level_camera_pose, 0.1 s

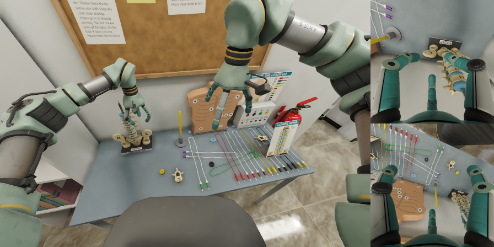R 126 250 325, 0 100 0, -100 0 -2, 142, tips 0 -82 147, 71 41 147, -71 41 147. L -232 418 471, -1 100 0, -64 -1 -77, 58, tips 0 37 147, 32 -18 147, -32 -19 146. Base. Camera 1470, 0 69 72, 100 0 0
R532563331500600500400500498142t500500500i500500500m500500500 L442605368499600500436499423058t500500500i500500500m500500500 B500500500

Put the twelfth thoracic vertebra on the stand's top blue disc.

R531563331 L453615360500600500410500457059
